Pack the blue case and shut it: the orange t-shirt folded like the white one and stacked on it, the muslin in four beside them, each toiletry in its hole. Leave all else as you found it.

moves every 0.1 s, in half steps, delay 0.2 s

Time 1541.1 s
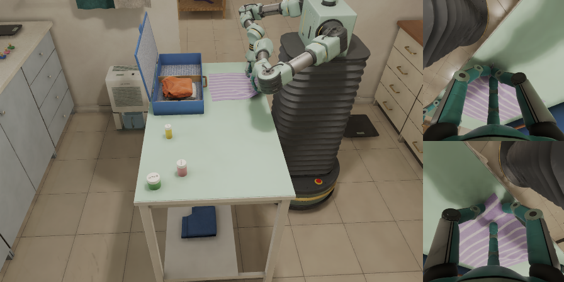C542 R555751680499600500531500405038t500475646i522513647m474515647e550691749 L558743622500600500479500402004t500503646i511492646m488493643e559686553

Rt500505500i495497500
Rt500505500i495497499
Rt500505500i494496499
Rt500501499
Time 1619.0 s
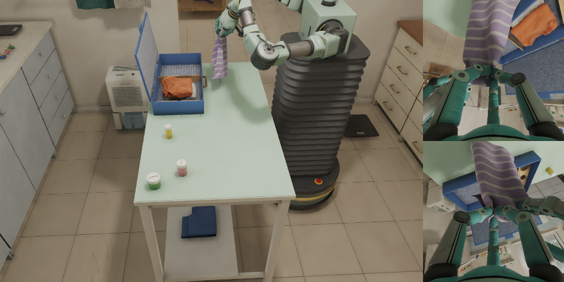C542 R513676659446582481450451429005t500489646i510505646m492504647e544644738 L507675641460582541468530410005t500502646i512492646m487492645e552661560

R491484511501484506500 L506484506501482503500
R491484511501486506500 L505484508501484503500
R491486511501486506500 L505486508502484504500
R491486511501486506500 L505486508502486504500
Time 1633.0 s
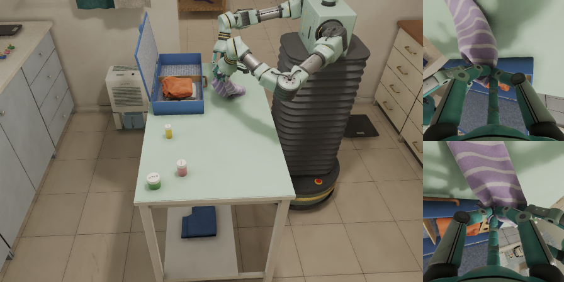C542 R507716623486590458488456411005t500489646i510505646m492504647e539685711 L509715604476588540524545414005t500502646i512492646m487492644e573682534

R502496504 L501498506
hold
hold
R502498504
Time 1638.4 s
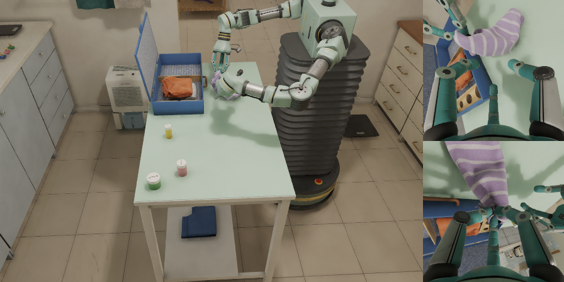C542 R507716623486590458488456411005t500489646i510505646m492504647e539685711 L511723592490562578597523494060t500538647i532481647m467481646e585688527

L506522501517480473500
L506520501516482475500
L506520501515484476500
L506518501514484478500
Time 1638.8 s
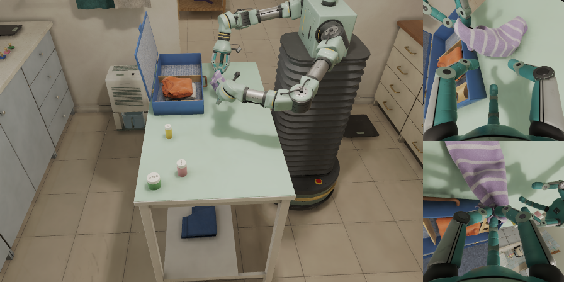C542 R507716623486590458488456411005t500489646i510505646m492504647e539685711 L512727592490555583600506507060t500538647i532481647m467481646e586691527

L506516501513484480500
L504514500512486481500
L504512500510488485500
L504508500506492490500
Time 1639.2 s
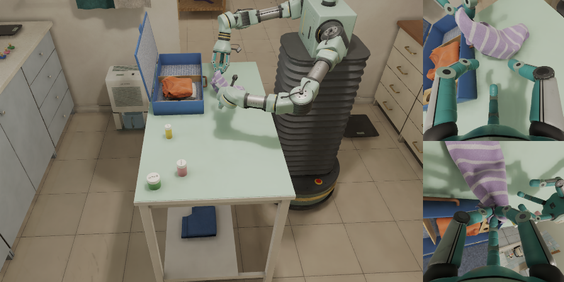C542 R507716623486590458488456411005t500489646i510505646m492504647e539685711 L512730592490550586598492517060t500538647i532481647m467481646e588693527

L503504502
hold
hold
hold
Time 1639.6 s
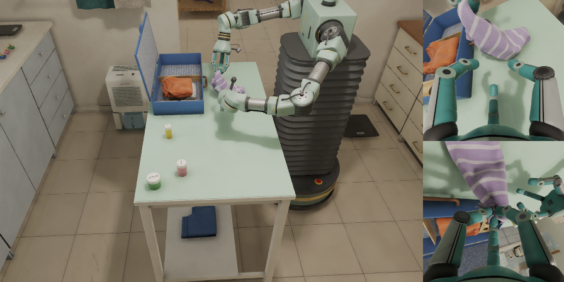C542 R507716623486590458488456411005t500489646i510505646m492504647e539685711 L513732591488547588596484521060t500538647i532481647m467481646e589695527

R503496507 L505494503495504504500t500495500i496503500m504502501
R501496513 L507490504492508509500
R501496517501502498500 L507488504490510513500t500499500i499501500m501500500
R502498520 L507486504489512514500t500495499i494503499m505503499
R502498520498504499500 L510486504488514516500t500499500i499500500m502501500
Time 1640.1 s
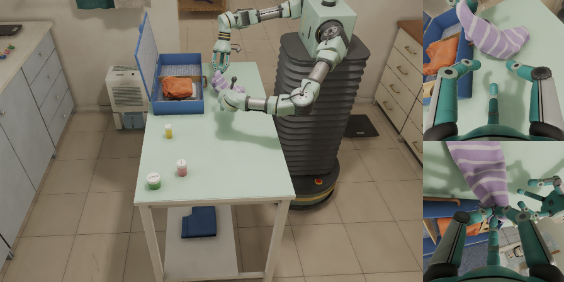C542 R507716624486590458488456411005t500489646i510505646m492504647e539685711 L513732592489549587597487519052t500534647i529483647m470483647e589694527

R501498522 L510486504487516518500
R501498522498504499500 L511486505486516519500
R501498524498504499500 L510484506486516522500
R501500524 L510484506485516524500
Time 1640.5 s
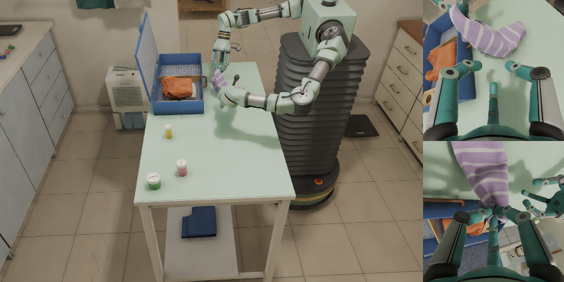C542 R506716627486590458486456411005t500489646i510505646m492504647e539685714 L514730592491553584599497512049t500532647i528484647m472484647e588693526

R500500526498504499500 L512484507483518523500
R500500526498504499500 L512484507482520524500
R499500528498504499500 L512484507482520524500
R500500531498504499500 L514484508481520526500
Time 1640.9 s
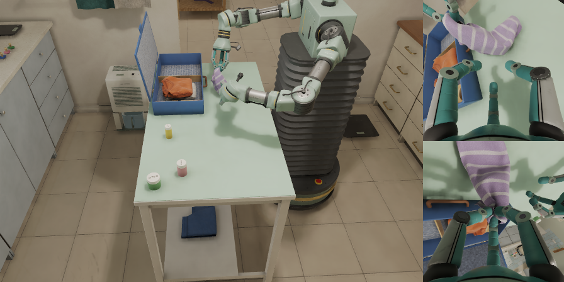C542 R506716631485589458484455412005t500489646i510505646m492504647e539686718 L516728592492559580599510503049t500532647i528483647m472484647e589691526

R500500531498504499500 L514484508481520526500
R500500531498506499500 L515484510480522528500
R500500531498506499500e507516519 L515486510480522528500
R500502531498506499500e507514519 L517486511479524529500
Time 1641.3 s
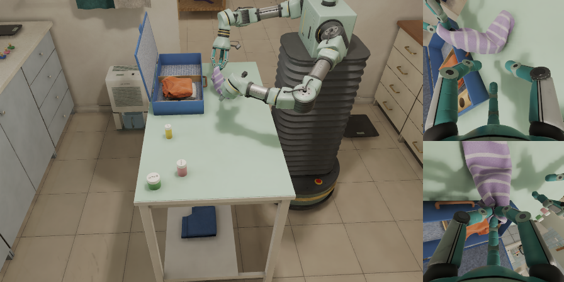C542 R506717635485589457481455413005t500489646i510505646m492504647e540686722 L517727593491566575596524490049t500532647i528483647m472484647e589689525

R499502532498504499500 L517488511478524528500
R499502532498504499500 L517488511479528527500
R500502533497506498500 L518488513480532525500
R499504535 L517490515482536522500
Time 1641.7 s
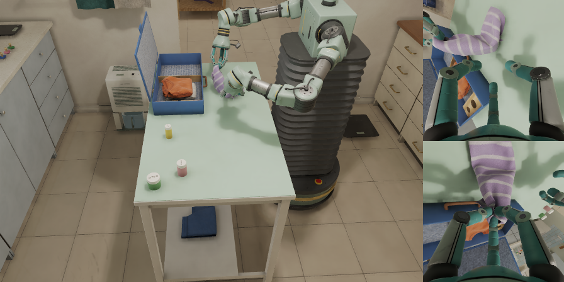C542 R505717640484589457478454414005t500489646i510505646m492504647e541688726 L520725594490573568589537473049t500532647i528483647m472484647e589688524

R499504535498506496500 L519490519482538522500
R498504534498506496500 L518492521481538519500
R498504534498508496500 L520490524480538521500
R499504535498508496500 L519490526480538521500
